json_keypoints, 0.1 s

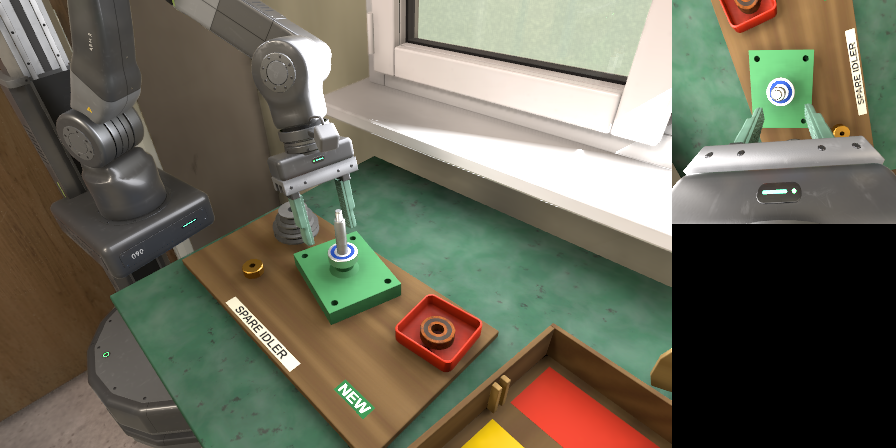R 617 68 94, 27 -10 -96, -33 -94 1, 59. Camera 983 -280 482, -57 56 -60, 75 66 -9
{"arm": {"points": [585.0, 79.5, 209.5, 629.9, 104.8, 94.2, 603.8, 30.6, 94.6]}}

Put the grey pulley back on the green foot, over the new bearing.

{"arm": {"points": [549.5, 84.9, 221.2, 584.3, 132.8, 102.2, 546.5, 24.8, 102.7]}}
